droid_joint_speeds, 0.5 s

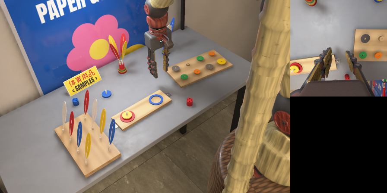R joints -11 25 31 85 0 39 0, 623 113 92, 0 0 -100, 18 -98 0, 43. Torso joints 285. Base. Camera -275 441 873, 69 -20 -70, -34 -94 -7

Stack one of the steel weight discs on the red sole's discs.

[0.26, 0.21, -0.07, -0.23, 0.00, 0.09, -0.20, 0.67, 0.000, 0.000, 0.000, 0.000]
